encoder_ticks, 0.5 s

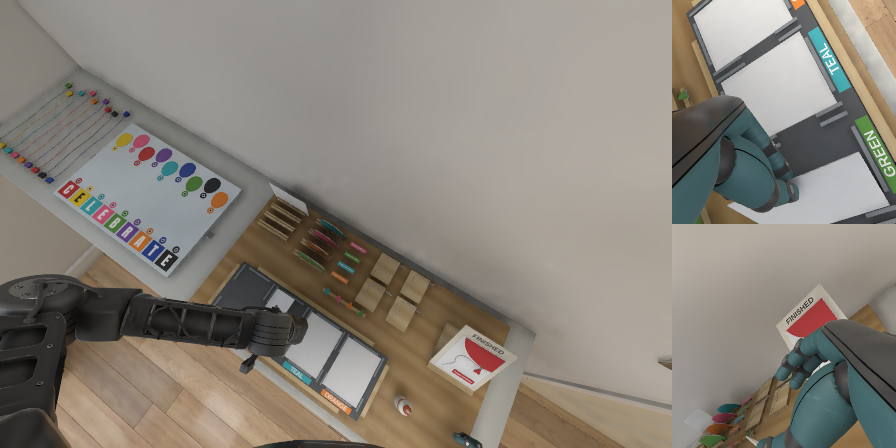R joints -47 53 -68 86 -123 -97 -129, -28 -256 147, 65 75 -13, 76 -66 1, 58, tips 15 10 124, 24 83 126, 6 83 125, -10 40 66. L joints 48 46 -108 128 28 -73 -15, 225 154 99, 30 53 -79, 23 77 60, 0, tips 14 -39 125, 17 -52 126, 7 -44 66, -10 -41 59. Torso joints 674. Base. Head 3 69. Camera 216 2 872, 36 2 -93, 4 -100 0
1512,2647,1276,3032,643,947,578,58,15,10,124,24,83,126,6,83,125,-10,40,66,2588,2567,816,3501,2367,1212,1882,0,14,-39,125,17,-52,126,7,-44,66,-10,-41,59,674,0,0,2048,2077,2831

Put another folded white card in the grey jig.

1512,2647,1277,3032,643,947,577,58,15,10,124,24,83,126,6,83,125,-10,40,66,2580,2645,820,3415,2546,1532,1711,21,15,-22,124,15,-71,125,7,-43,71,-10,-40,65,674,0,0,2048,2076,2831
